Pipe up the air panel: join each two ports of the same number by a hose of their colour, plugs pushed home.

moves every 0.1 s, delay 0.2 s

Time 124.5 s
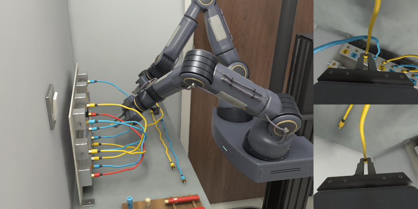C525 R475648603442573536448501415010e551543606 L456656536426566511517534408011e531573470

R503499494500496501500 L488510502
R502499497 L497503500
R501499499500500500500
hold
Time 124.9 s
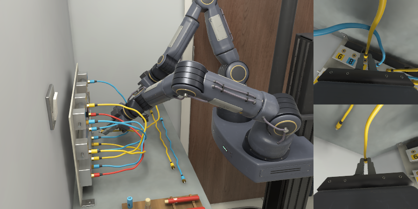C525 R476648600439573531454500411010e552542606 L447663537426566511517534408011e525582474

hold
hold
L493497498500499499500
L485495495
L486496495
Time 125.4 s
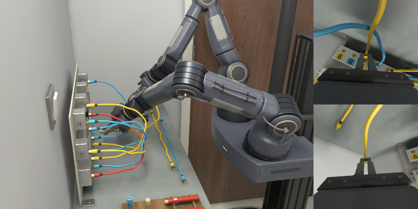C525 R476648599439573532454500411010e552542606 L446663537426566511517534408011e525583474

L490498496
L489499496500499501500
L487499495500498502500
L485499492499498502500
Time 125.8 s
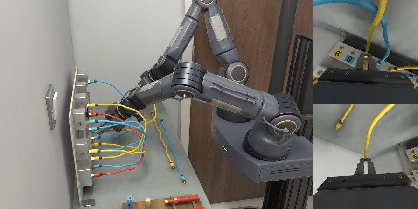C525 R476648599439573532454500411010e552542606 L441662536426567511518534408011e525584475

L481499490499498503500
L482499490
hold
hold
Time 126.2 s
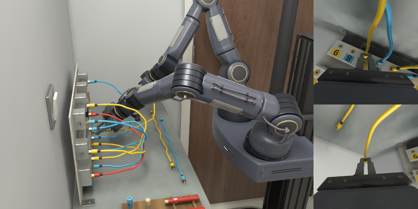C525 R477648600439573532454500411010e552542606 L439662535426567510518534408012e524585476

L487498491
L486498491499497503500
L484498490
L484499491
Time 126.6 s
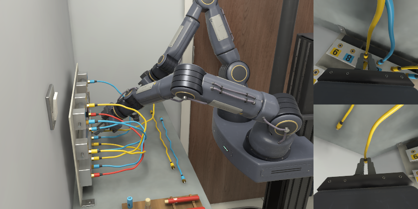C525 R477648600439573532454500411010e551542606 L438662535426567510518534408011e524585476

L491499495500499502500e498505498
L500499499500500501512e499502496
L502499500500500501500e500500499
hold
